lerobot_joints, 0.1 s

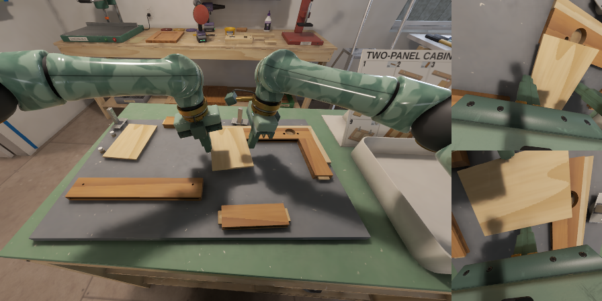R joints 102 26 -87 89 126 -103 -1, 544 -77 69, 0 14 -99, 99 11 1, 0. L joints 114 23 -104 93 128 -84 97, 530 51 68, 2 -18 -98, 11 -98 18, 0. Torso joints 242. Base. Head 0 47. Camera 188 0 416, 69 0 -73, 0 -100 0
{"right_j1.pos": 102.3, "right_j2.pos": 25.6, "right_j3.pos": -87.4, "right_j4.pos": 89.1, "right_j5.pos": 126.0, "right_j6.pos": -103.3, "right_j7.pos": -0.8, "right_grip.pos": 0, "left_j1.pos": 114.0, "left_j2.pos": 23.5, "left_j3.pos": -103.6, "left_j4.pos": 92.7, "left_j5.pos": 128.0, "left_j6.pos": -84.2, "left_j7.pos": 97.2, "left_grip.pos": 0, "t1.pos": 241.9, "forward.pos": 0.0, "left.pos": 0.0, "turn_left.pos": 0.0, "pan.pos": 0.0, "tilt.pos": 46.6}

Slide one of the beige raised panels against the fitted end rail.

{"right_j1.pos": 101.8, "right_j2.pos": 33.6, "right_j3.pos": -86.8, "right_j4.pos": 95.2, "right_j5.pos": 126.7, "right_j6.pos": -102.8, "right_j7.pos": -1.1, "right_grip.pos": 0, "left_j1.pos": 113.3, "left_j2.pos": 16.2, "left_j3.pos": -102.5, "left_j4.pos": 88.8, "left_j5.pos": 127.9, "left_j6.pos": -82.3, "left_j7.pos": 97.9, "left_grip.pos": 0, "t1.pos": 242.2, "forward.pos": 0.0, "left.pos": 0.0, "turn_left.pos": 0.0, "pan.pos": 0.0, "tilt.pos": 46.6}
